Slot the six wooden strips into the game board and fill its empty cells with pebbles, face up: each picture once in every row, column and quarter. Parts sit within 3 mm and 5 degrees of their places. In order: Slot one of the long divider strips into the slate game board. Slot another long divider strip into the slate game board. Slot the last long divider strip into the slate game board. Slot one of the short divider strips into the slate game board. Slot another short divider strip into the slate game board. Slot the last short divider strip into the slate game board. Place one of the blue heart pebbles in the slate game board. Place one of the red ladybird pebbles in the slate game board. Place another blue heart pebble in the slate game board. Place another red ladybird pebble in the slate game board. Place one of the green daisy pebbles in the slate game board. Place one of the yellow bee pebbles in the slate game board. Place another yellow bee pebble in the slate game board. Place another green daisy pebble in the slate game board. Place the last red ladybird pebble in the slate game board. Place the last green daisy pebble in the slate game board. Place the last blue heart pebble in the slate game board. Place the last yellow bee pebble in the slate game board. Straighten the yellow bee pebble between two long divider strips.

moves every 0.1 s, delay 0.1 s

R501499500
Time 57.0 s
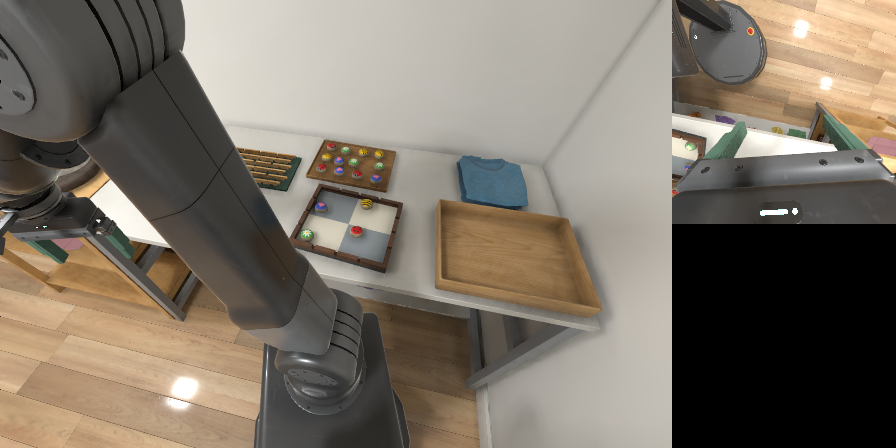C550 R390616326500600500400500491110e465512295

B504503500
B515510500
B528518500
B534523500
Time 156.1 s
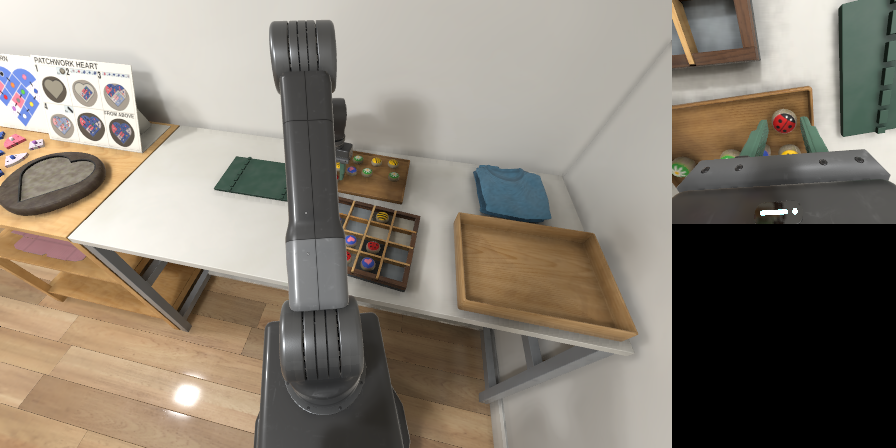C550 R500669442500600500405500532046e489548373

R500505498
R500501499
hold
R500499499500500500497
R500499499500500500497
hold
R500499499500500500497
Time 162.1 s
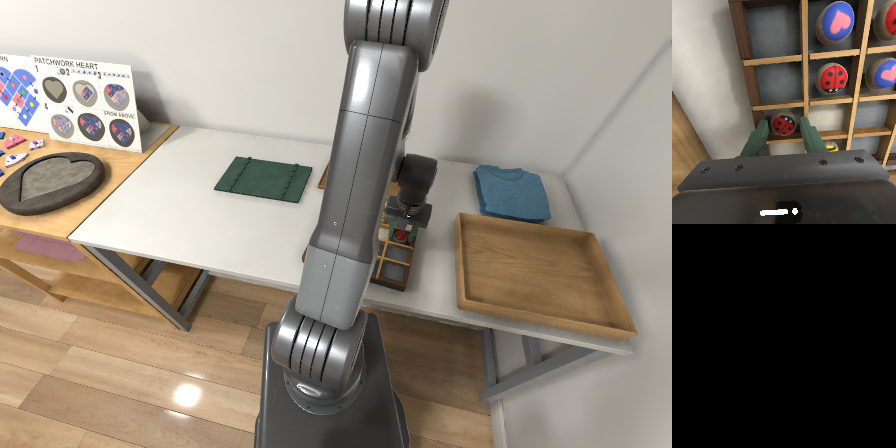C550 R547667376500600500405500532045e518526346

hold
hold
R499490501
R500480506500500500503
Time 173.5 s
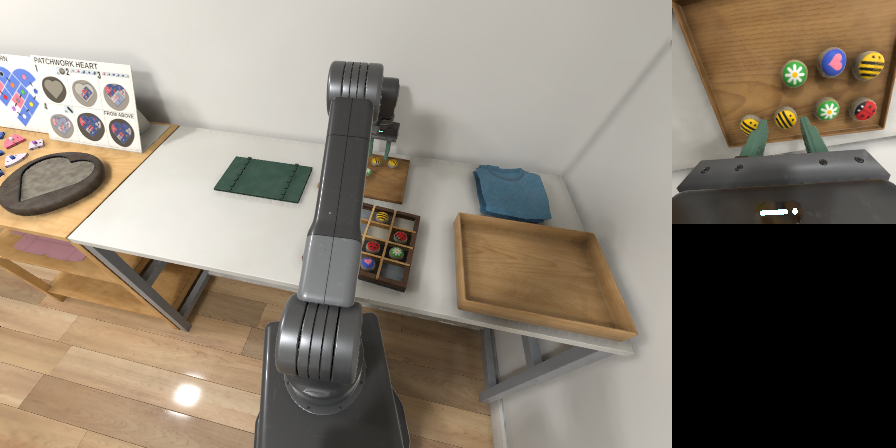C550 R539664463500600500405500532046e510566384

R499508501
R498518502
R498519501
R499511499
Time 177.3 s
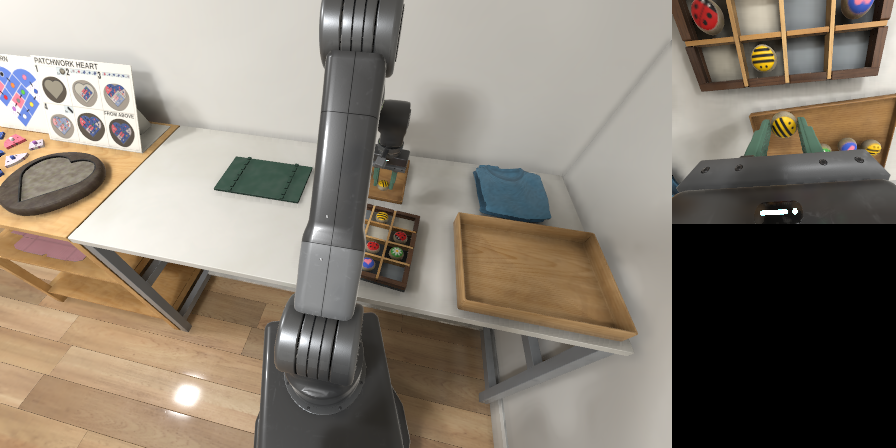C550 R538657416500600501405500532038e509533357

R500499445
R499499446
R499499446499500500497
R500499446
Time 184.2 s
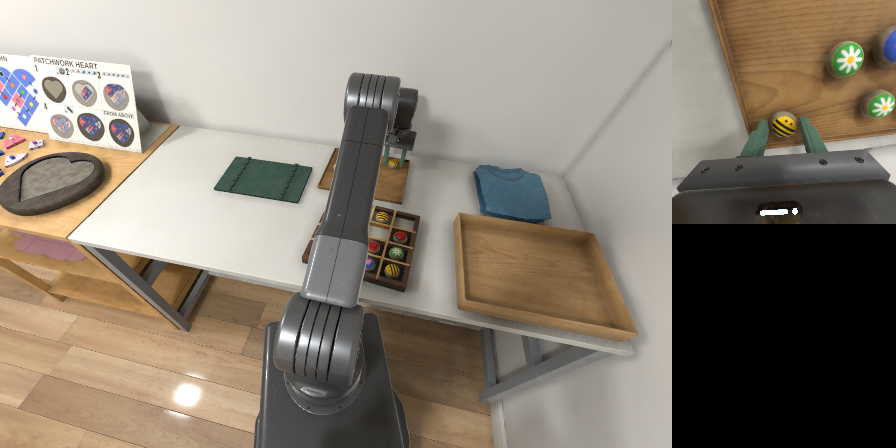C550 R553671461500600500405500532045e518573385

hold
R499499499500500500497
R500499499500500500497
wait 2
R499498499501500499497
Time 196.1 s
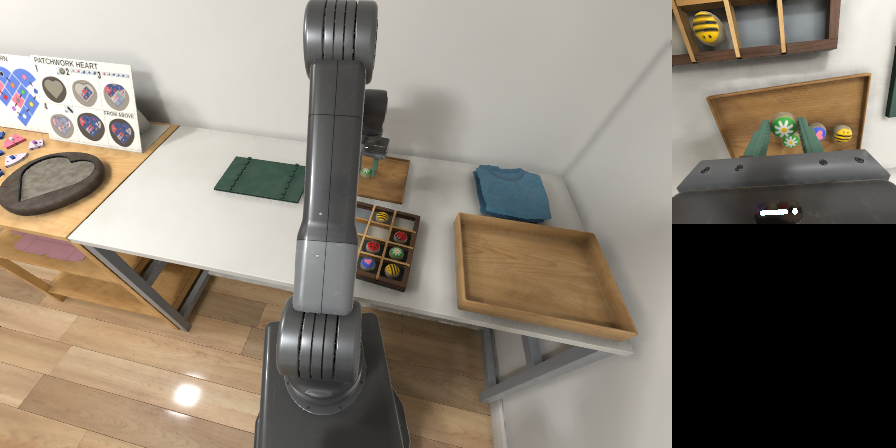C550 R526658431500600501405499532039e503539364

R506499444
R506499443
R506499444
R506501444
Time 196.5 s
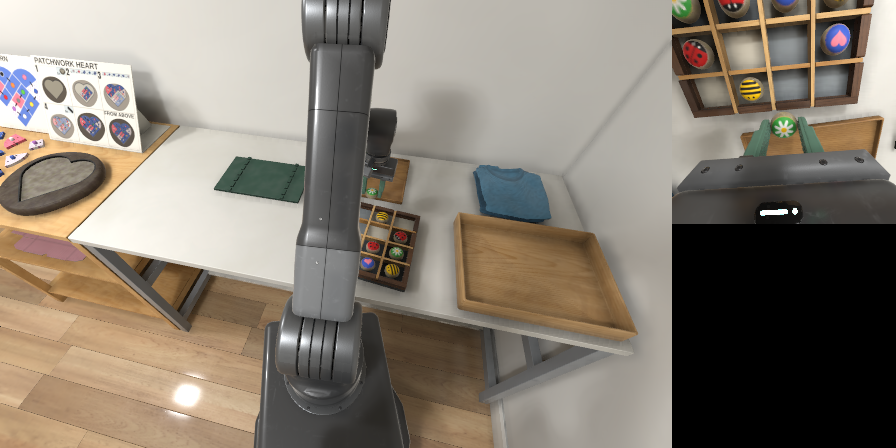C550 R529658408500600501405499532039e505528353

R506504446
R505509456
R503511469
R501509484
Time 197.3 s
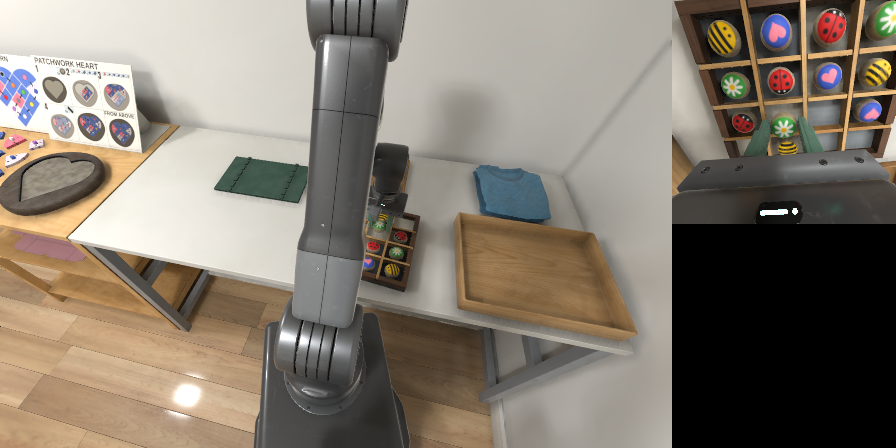C550 R532663382500600500405499532039e507523345

hold
R500505499
R500510499
R499509499
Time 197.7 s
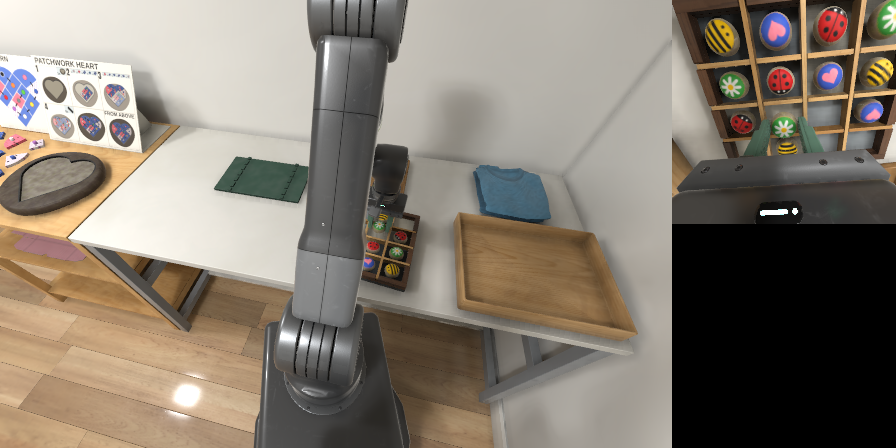C550 R532665382500600500405499532039e508525347

R499505499500500499510
R500502499500500499504
hold
hold
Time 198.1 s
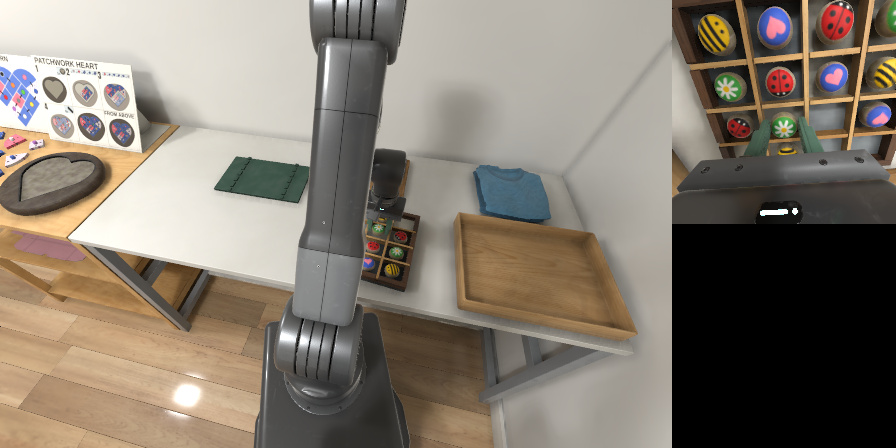C550 R532667382500600500405500532039e508526348

hold
R499500499
hold
hold
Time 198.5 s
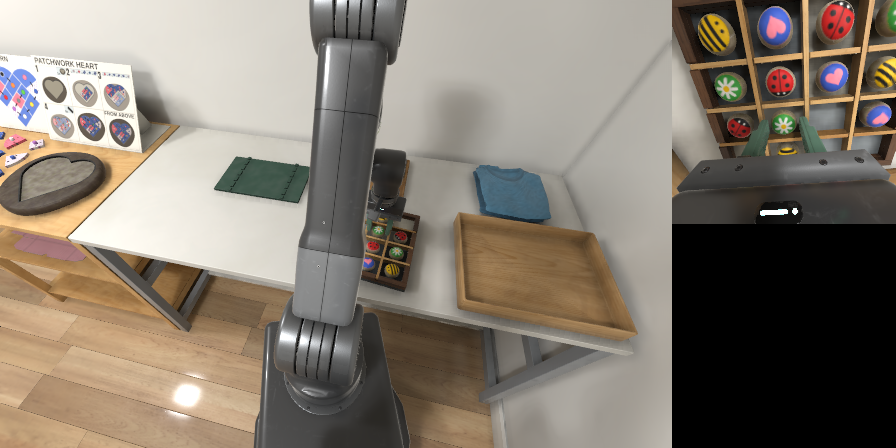C550 R532667382500600500405500532043e508526348

hold
R499490500
R499481504500500500503
R495479519
R490483535
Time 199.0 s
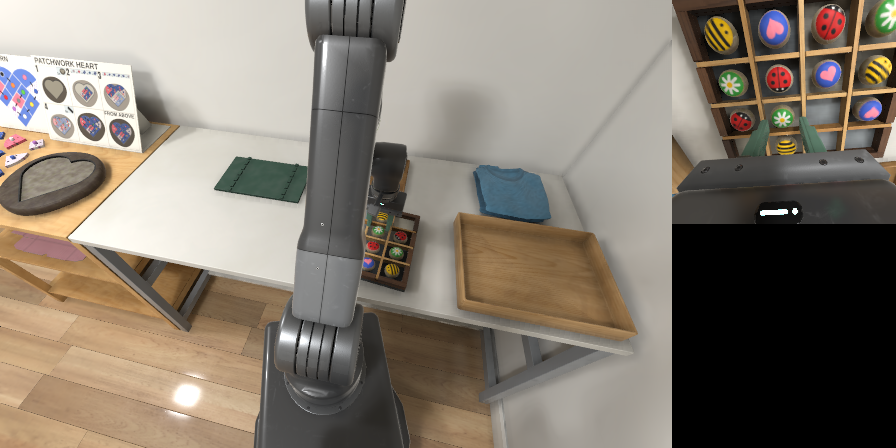C550 R531661386500600500405500532043e506523345

R487489547
R487494550
R486498551
R486499551
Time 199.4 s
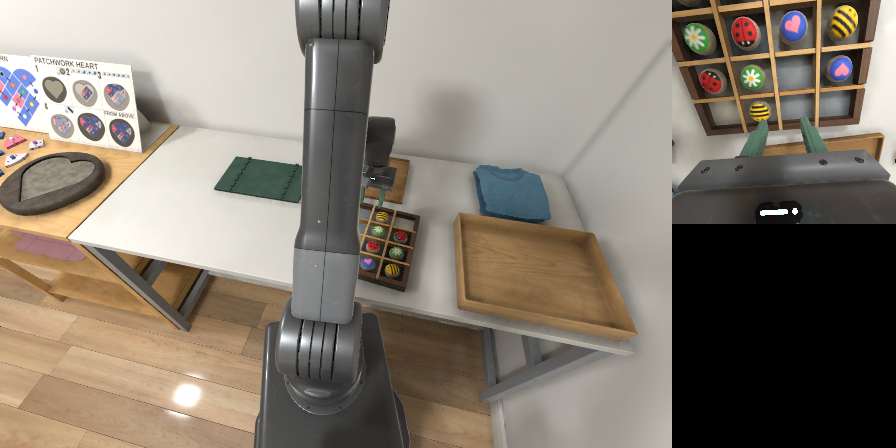C550 R527658404501600500405501532046e504526350

R486499550
R487499550
R487500550
R487500550
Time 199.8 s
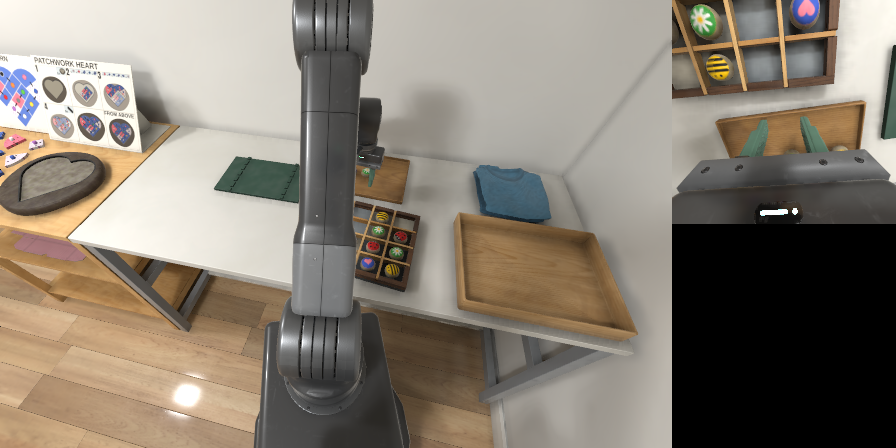C550 R521658426500600500405501532046e500534360

R486499550
R487499551
R487500551
R487501550
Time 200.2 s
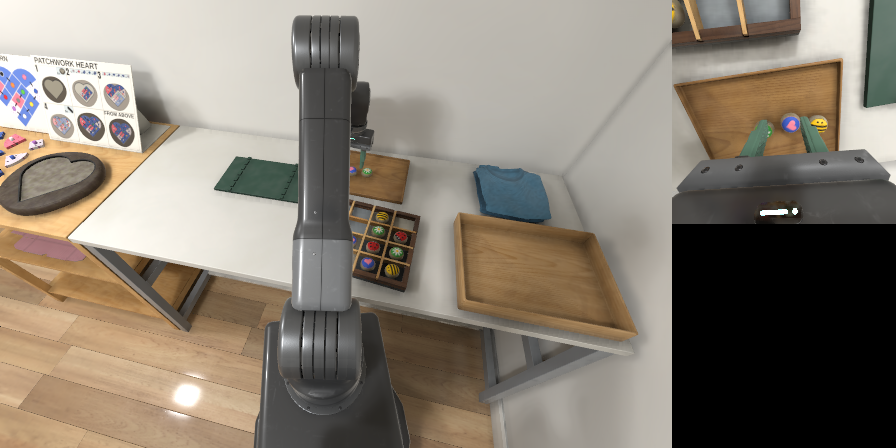C550 R515658450500600500405501532046e497550374

R487502549
R487505547
R490509537
R493512524
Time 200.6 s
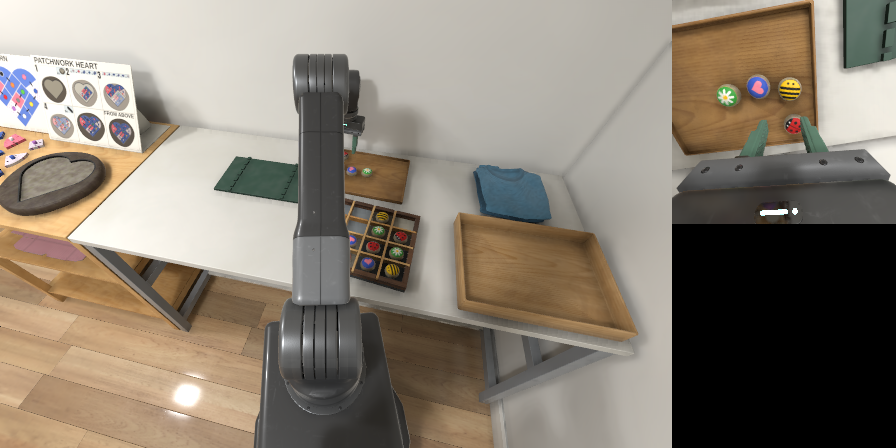C550 R510660468500600499405501532046e495563383

R497509511
R499504503
R500501500
R500500499
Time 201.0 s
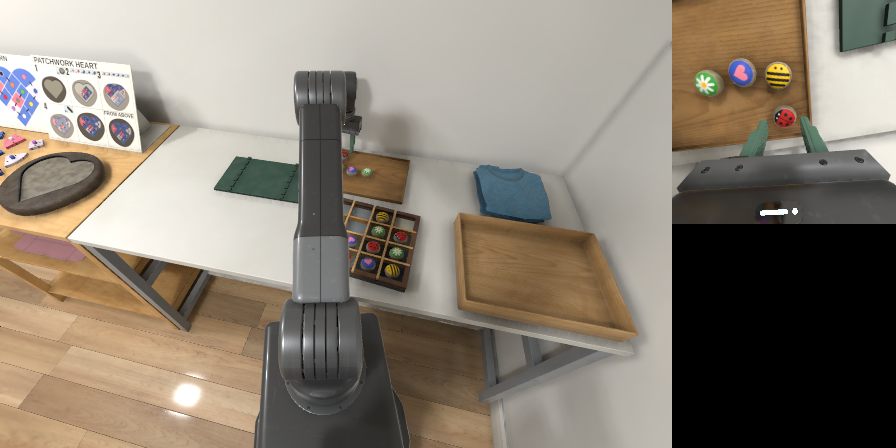C550 R509664473500600500405500532046e494572387

hold
hold
hold
R499509499
R499518500
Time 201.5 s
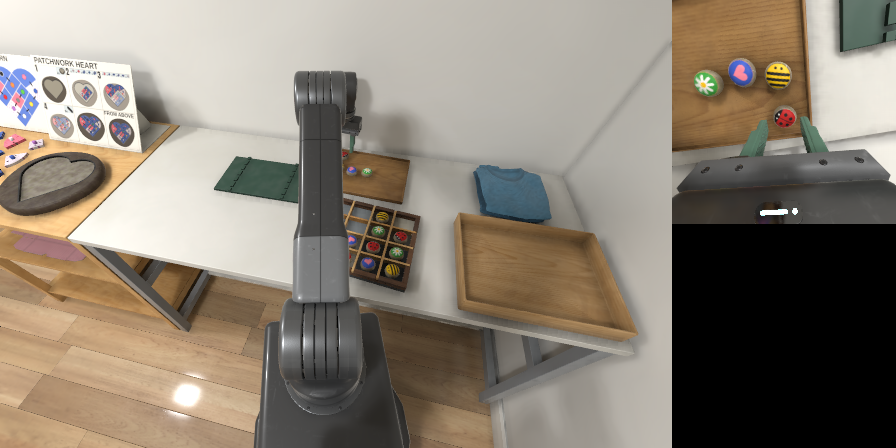C550 R509664473500600500405500532046e494572388

R499519500
R500511499
R500505498
hold
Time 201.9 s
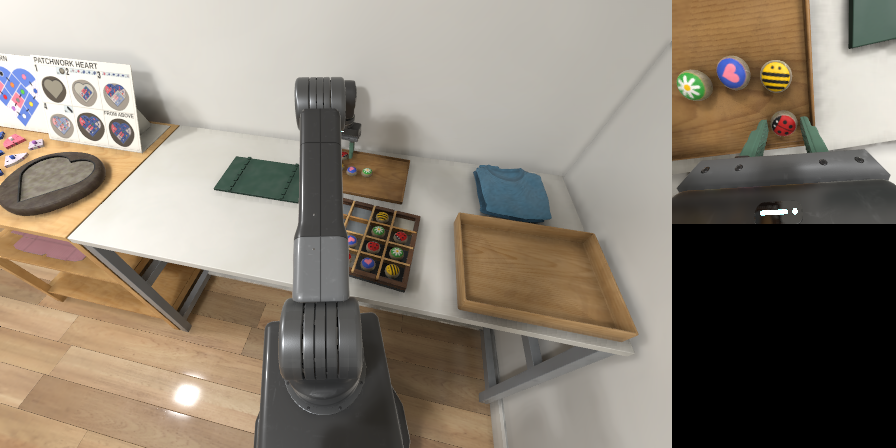C550 R509671473500600500405500532046e494575389

hold
R500499499500500500497
R500499499500500500497
hold
hold
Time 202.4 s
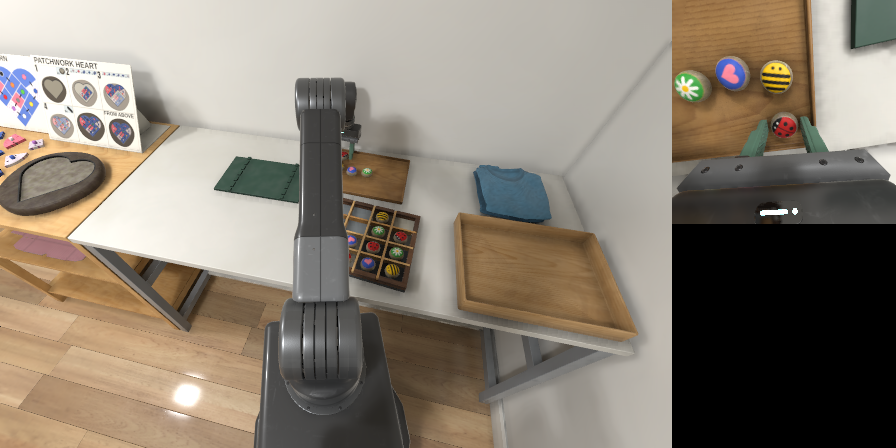C550 R509671473500600500405500532043e494576389

R500499499500500500497
hold
R500499499500500500497
hold
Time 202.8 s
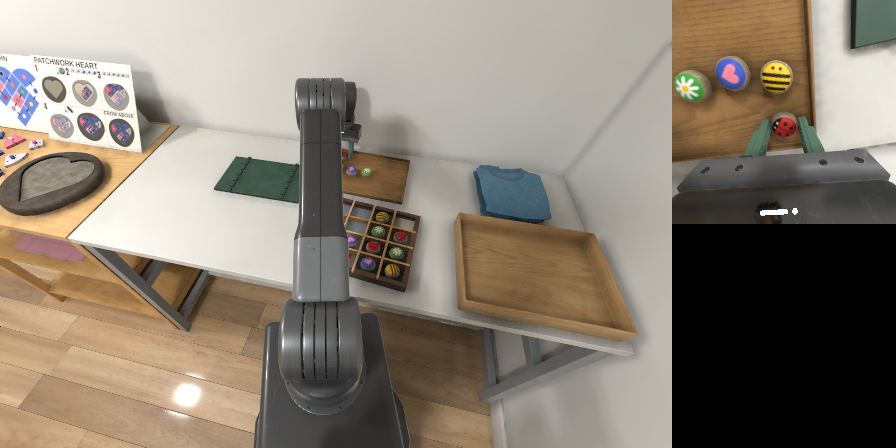C550 R509671473500600500405500532038e494576389

R499499499500500500497
hold
R500499499501500500497
R500499499501500500497
R500499499500500500497
R500499499500500500497
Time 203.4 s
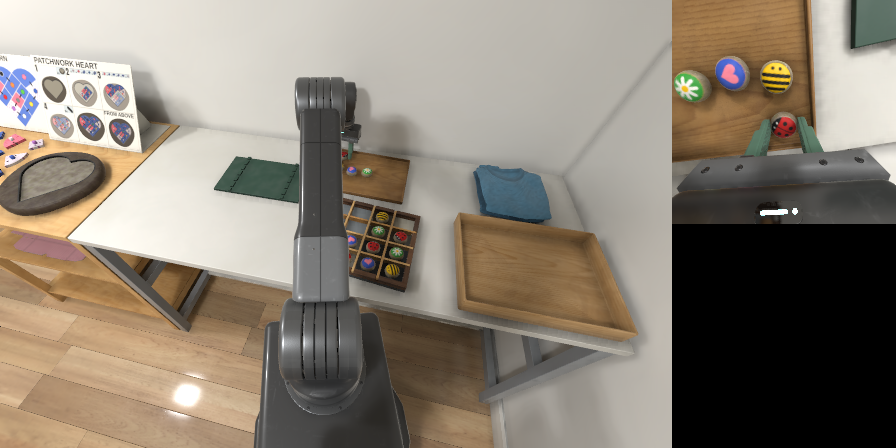C550 R509671473500600500405500532038e494575389

R500499499500500500497
R500498499500500500497
R500490499500500500497
R500481497500500500497
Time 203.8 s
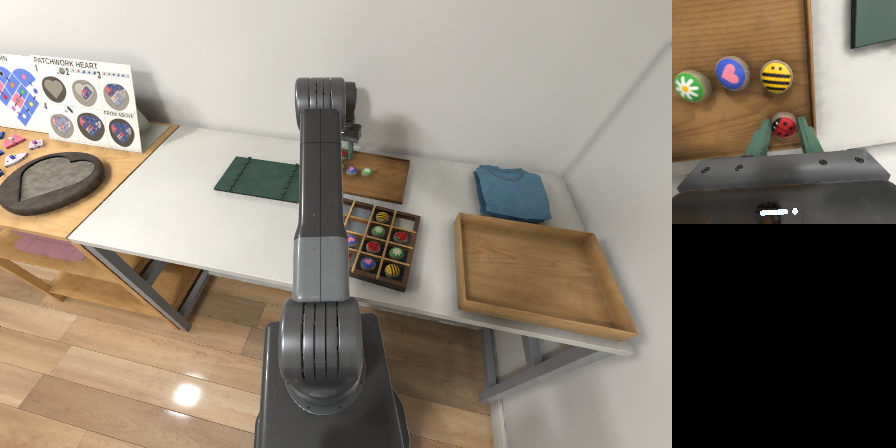C550 R509671473500600500405500532038e494575389

R499473485500500500497
R498472470500500500497
R498477458500500500497
R498487451500500500497
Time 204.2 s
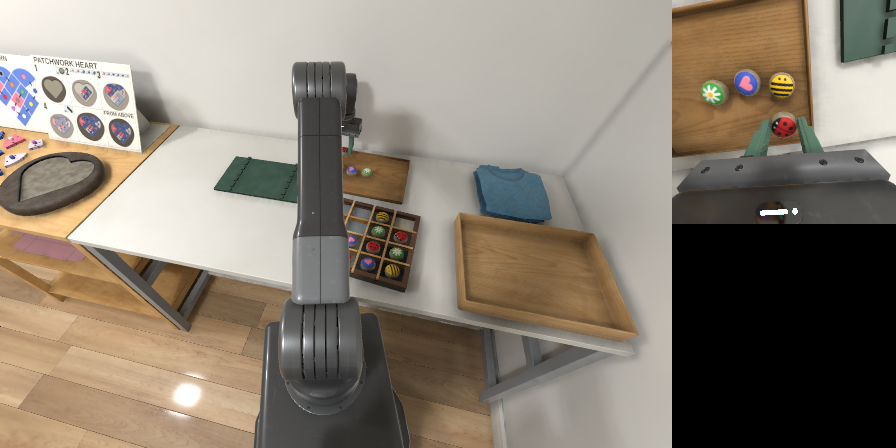C550 R508662467500600500405500532038e494564383

R497495448
R497498447
R497499447
R497499447
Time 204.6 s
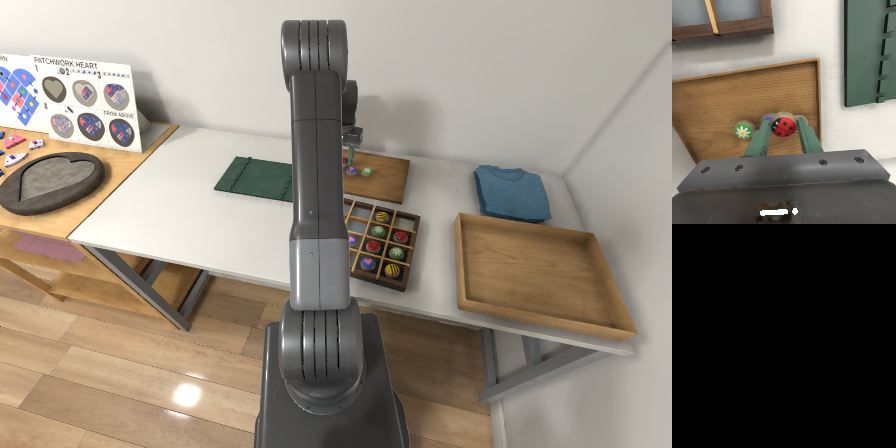C550 R507659443500600501405500532038e493542368

R497499447
R498499447
R498501448
R498504451
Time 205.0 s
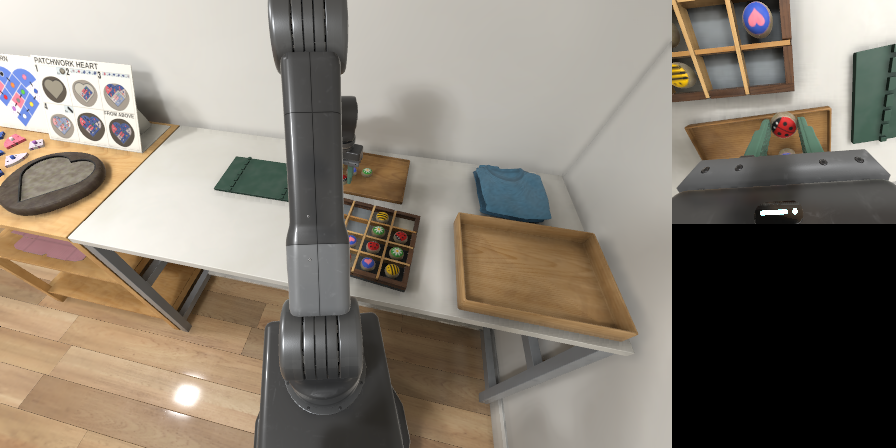C550 R506659424500600501405500532038e493534360

R498508461
R499510474
R499508487
R500504495
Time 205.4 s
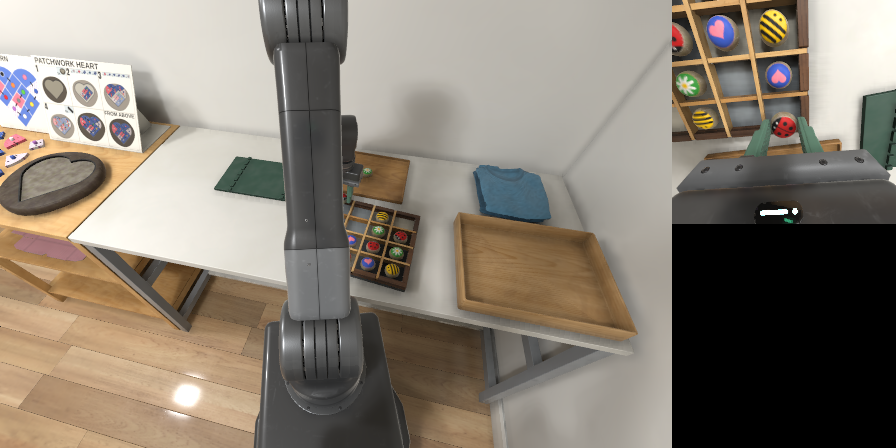C550 R506662407500600500405500532038e492529354

hold
R500500499
hold
hold
R500505499
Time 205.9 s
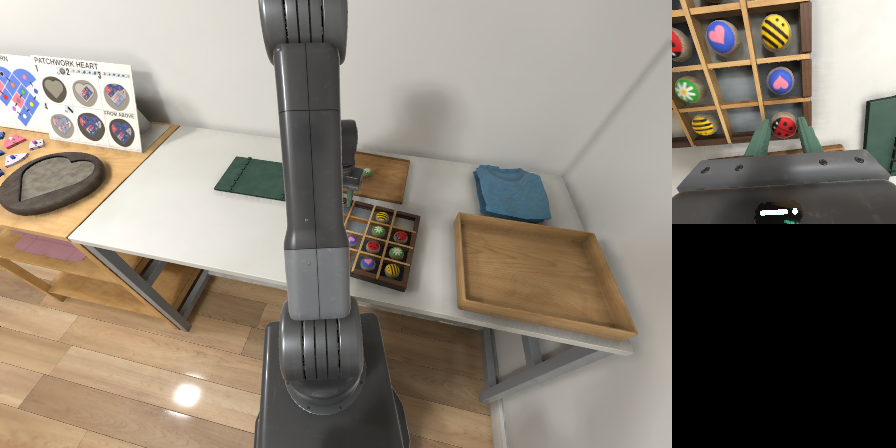C550 R505663406500600500405500532038e492529354

R500510499
R500509499
R500505499500500500510
R500502499500500500504
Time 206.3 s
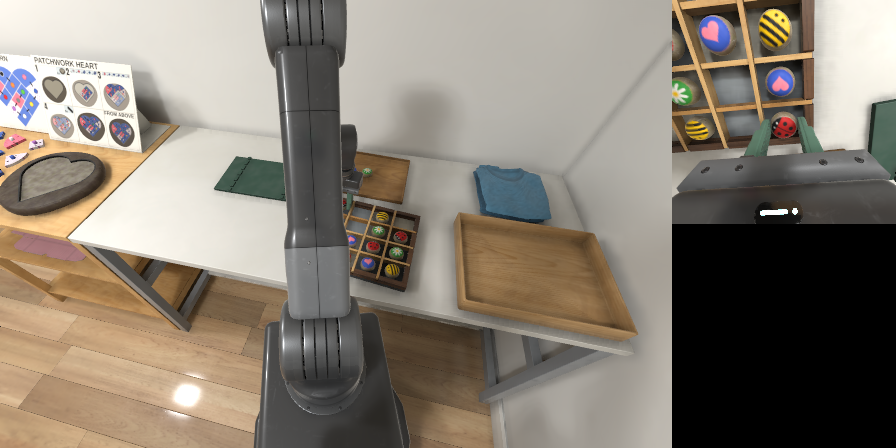C550 R506667406500600500405500532038e492531356

hold
hold
hold
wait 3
R500490500
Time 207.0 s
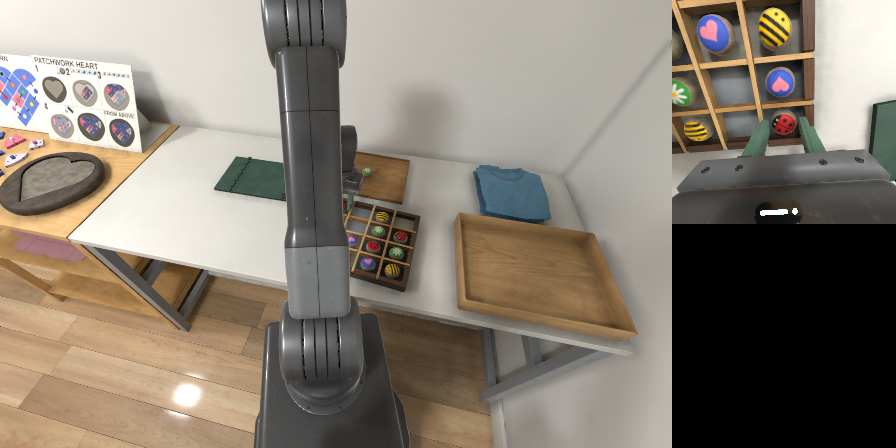C550 R506667406500600500405500532042e492531357

R502482504500501500503
R510480517500506500500
R519485532500511500500
R524492542500513500500
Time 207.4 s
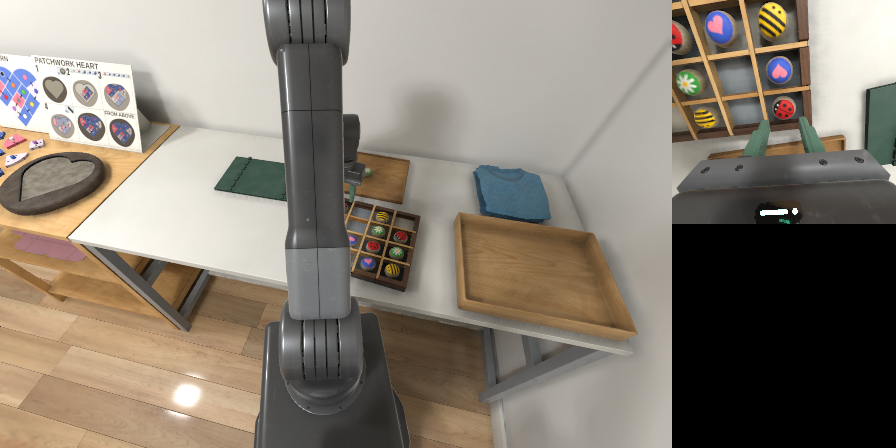C550 R508661412500600500407500538042e493530355

R525496545500514500500
R526498545501515500500
R526499544501515500500
R525501544500514500500
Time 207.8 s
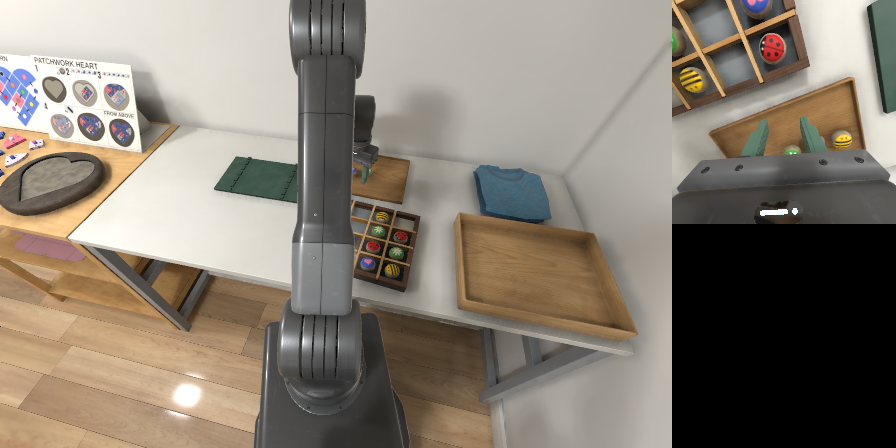C550 R521659433500600500419500559045e500540366

R524504542500513500500
R519508533501509499500
R513510522501504499500
R505508511
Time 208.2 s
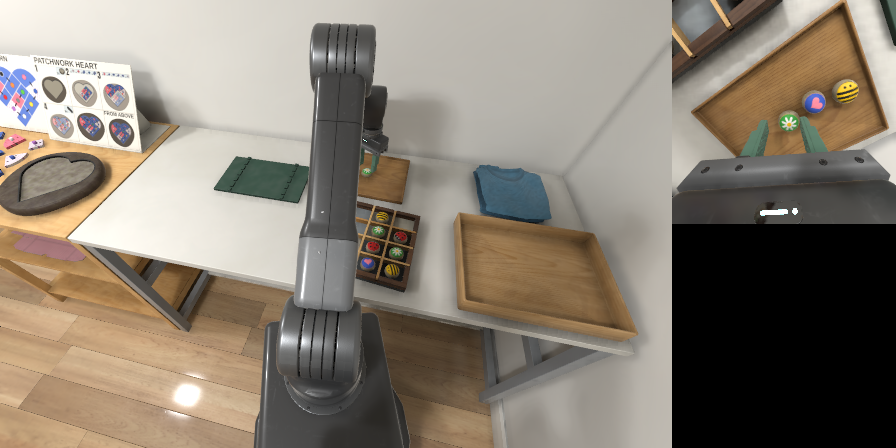C550 R529662448500600500428500569045e504551375

R501504503
hold
hold
hold
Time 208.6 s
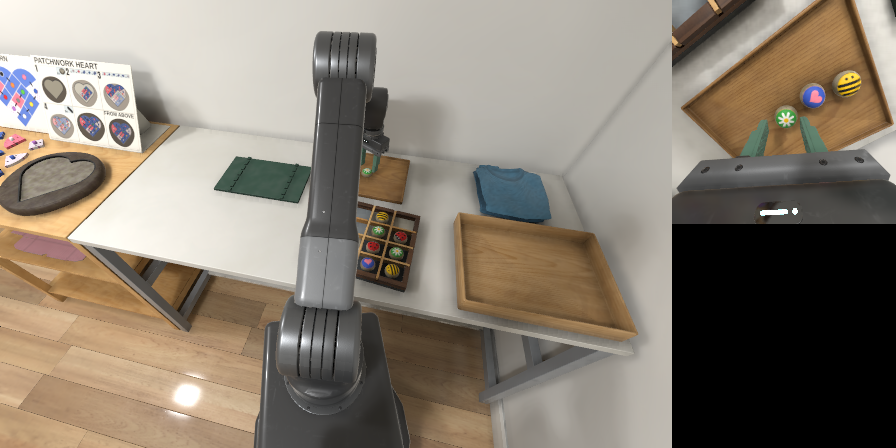C550 R529664449500600500428500569045e505552376

R499509500
R498518502
R498519502
R499512500
R499505498
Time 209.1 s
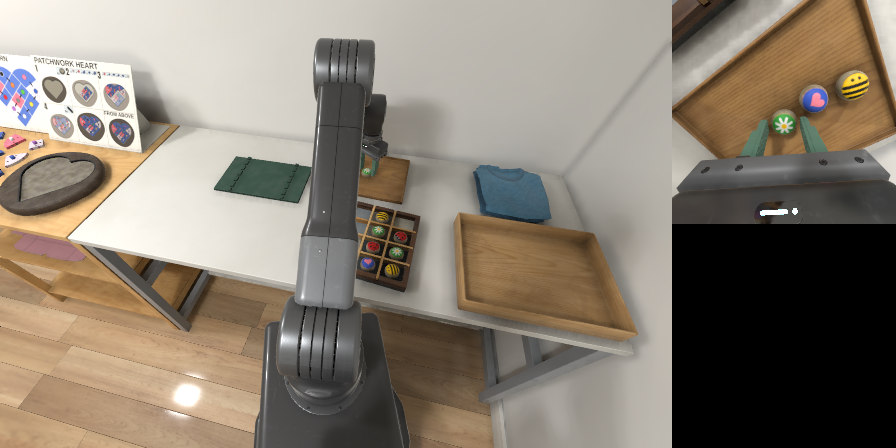C550 R529670449500600500428500569045e505556379

hold
hold
R500499500500500500497
R500499500500500500497
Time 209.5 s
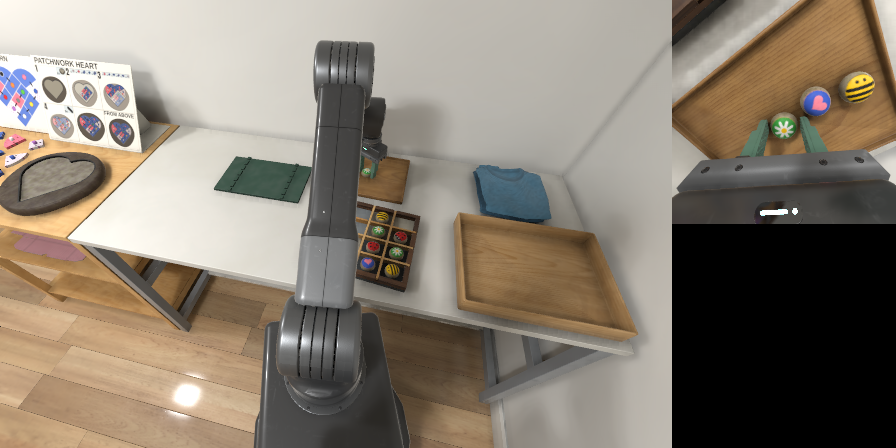C550 R529671449500600500428500569045e505557379

R500499499
hold
R500499499500500500497
hold
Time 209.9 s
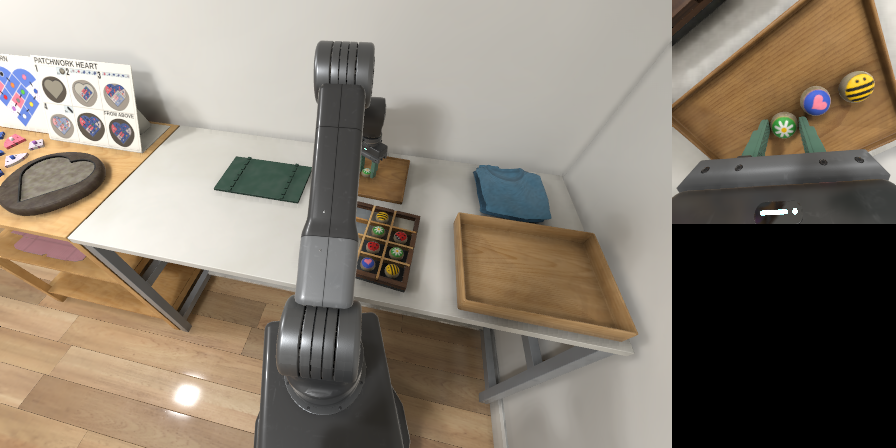C550 R529671449500600500428500569039e505557379

R499499499500500500497
hold
R499499499500500500497
R500499499500500500497
R500499499500500500497
R500499499501500500497
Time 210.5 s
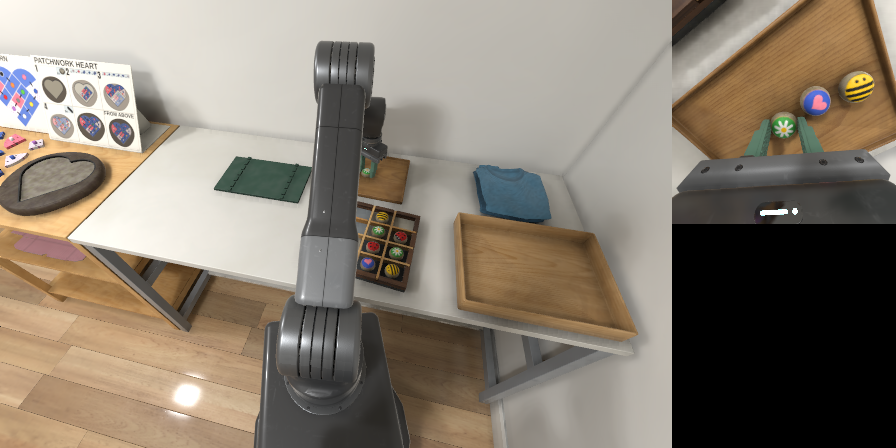C550 R529671449500600500428500569038e505557379

R499499499501500500497
R499499499500500500497
R500499499500500500497
R500498499500500500497
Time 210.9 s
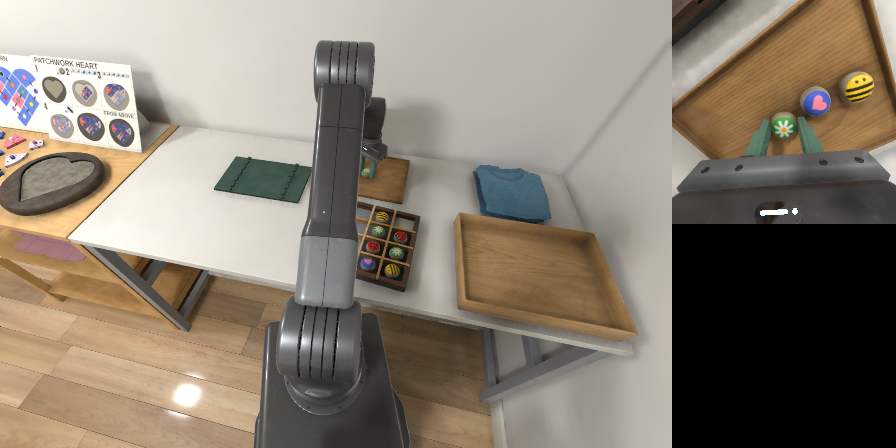C550 R529671449500600500428500569038e505556379

R500489499500500500497
R499479497500500500497
R497472483500496500497
R494472466500491500497
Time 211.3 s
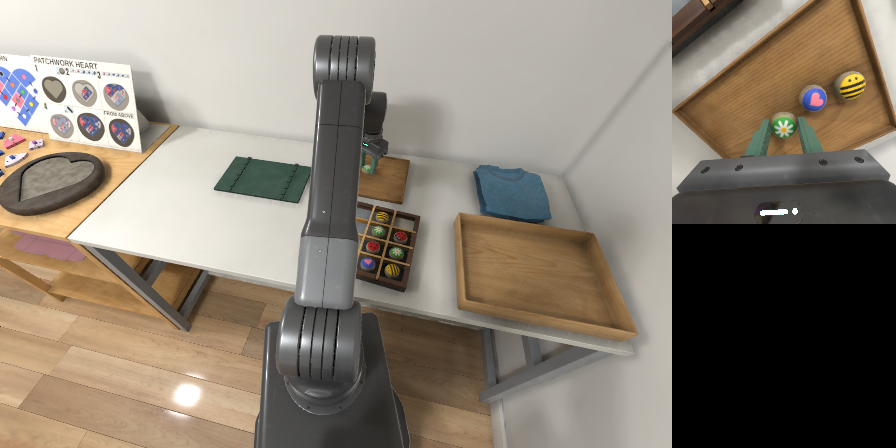C550 R528664446500600500426500567038e504551375

R492480454500487500497
R491490448500485500500
R491497446500485500500
R491499445500486500500
